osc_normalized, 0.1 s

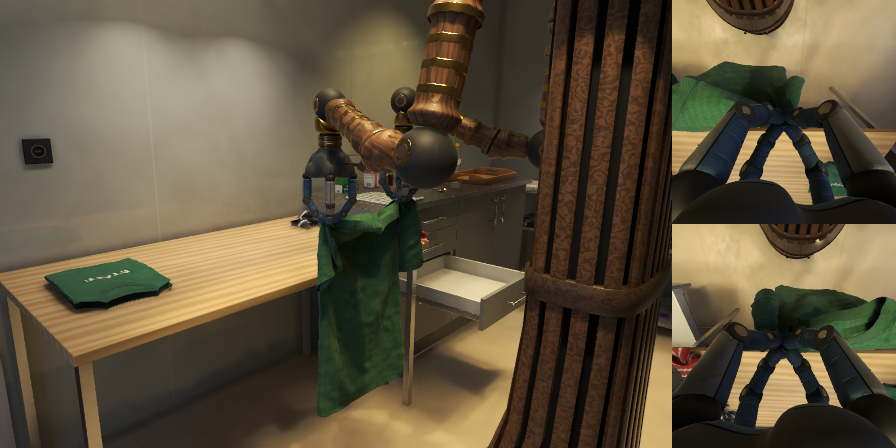R 468 -107 1079, 0 0 -100, 70 72 0, 12, tips 0 -16 174, 11 0 172, -1 15 173, -13 0 172. L 464 208 1063, 0 1 -100, -71 70 0, 7, tips 0 14 174, 12 1 173, 0 -13 173, -13 0 173. Base. Camera -372 1056 1319, 68 -70 -22, -72 -69 0

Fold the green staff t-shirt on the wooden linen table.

[0.000, 0.001, -0.057, 0.000, 0.000, 0.000, 1.00, 0.000, 0.000, 0.000, 0.000, 0.000, 0.000, 0.000, 0.000, 0.000, 0.000, 0.000, 0.000, 0.000, 0.000, -0.057, 0.000, 0.000, 0.000, 1.00, 0.000, 0.000, 0.000, 0.000, 0.000, 0.000, 0.000, 0.000, 0.000, 0.000, 0.000, 0.000, 0.000, 0.000, 0.000]
